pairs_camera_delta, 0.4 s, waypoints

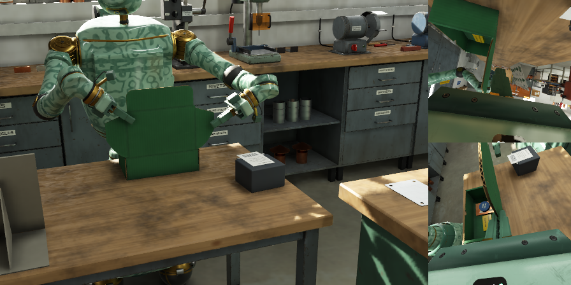R -264 -73 1602, 74 52 43, 32 30 -90, 3. L 3 -62 1670, -81 58 -8, 31 30 -90, 0. Base. Camera 644, -2 -95 -32

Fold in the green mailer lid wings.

R: position x=+0 y=+0 z=+0 grip=-2 | L: position x=-1 y=-1 z=+2 rotation rx=-0.5 ry=-0.2 rz=+0.2 grip=+17 | base forward=+0 left=+0 turn_left=+0.0
